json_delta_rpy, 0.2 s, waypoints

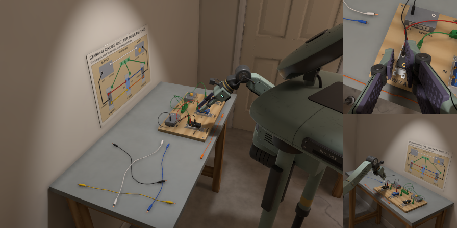R 639 -44 151, 45 52 -73, 76 -65 0, 17. Base. Camera -180 715 823, 69 -48 -54, -58 -81 -2

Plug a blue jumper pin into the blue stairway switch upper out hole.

{"arm": {"position": {"x": 2.1, "y": 28.7, "z": 19.0}, "rotation": {"roll": -6.7, "pitch": 5.2, "yaw": 8.7}}}
